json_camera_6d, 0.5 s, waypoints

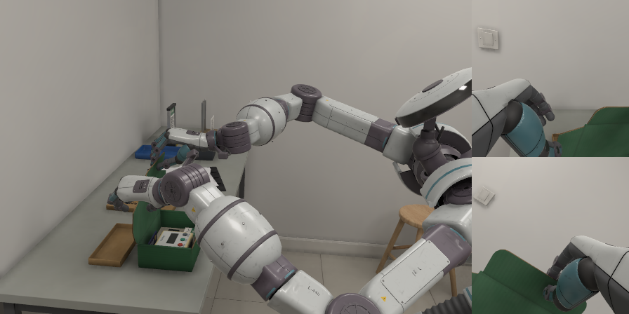R -236 19 1461, -68 67 29, -72 -68 -14, 0, tips 22 49 152, 30 67 154, 5 67 154. L -254 123 1250, -16 47 87, 98 21 6, 42, tips 22 -27 153, 30 -89 154, 6 -89 154. Base. Camera 764, 3 -95 -32
{"right": {"position": [-0.236, 0.019, 1.461], "rotation": [-0.102, 0.304, -0.947, -0.723, -0.677, -0.139], "gripper": 0.000, "thumb": [0.022, 0.049, 0.152], "index": [0.030, 0.067, 0.154], "middle": [0.005, 0.067, 0.154]}, "left": {"position": [-0.254, 0.123, 1.250], "rotation": [0.152, -0.857, 0.493, 0.976, 0.210, 0.063], "gripper": 0.042, "thumb": [0.022, -0.027, 0.153], "index": [0.030, -0.089, 0.154], "middle": [0.006, -0.089, 0.154]}, "base": [0.000, 0.000, 0.000]}

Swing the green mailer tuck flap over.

{"right": {"position": [-0.219, 0.034, 1.465], "rotation": [-0.101, 0.304, -0.947, -0.419, -0.877, -0.236], "gripper": 0.000, "thumb": [0.025, 0.077, 0.140], "index": [0.029, 0.048, 0.145], "middle": [0.007, 0.055, 0.148]}, "left": {"position": [-0.255, 0.124, 1.250], "rotation": [0.152, -0.856, 0.493, 0.976, 0.209, 0.063], "gripper": 0.042, "thumb": [0.022, -0.027, 0.153], "index": [0.030, -0.089, 0.154], "middle": [0.006, -0.089, 0.154]}, "base": [0.000, 0.000, 0.000]}
